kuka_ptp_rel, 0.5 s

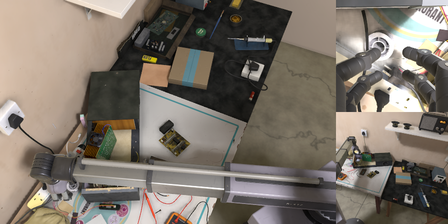R joints -53 203 203 -4 -89 -98, 603 696 808, 7 -3 -100, -87 48 -7, 28, tips 18 -22 146, 18 22 147, -18 22 147, -18 -22 147. Torso joints 723. Camera 24 587 2032, 46 -27 -85, -53 -85 -2

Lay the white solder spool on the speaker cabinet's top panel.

PTP_REL {A1 0.12, A2 1.4, A3 1.4, A4 0.51, A5 -0.02, A6 -0.62}
GRIP(27.7)
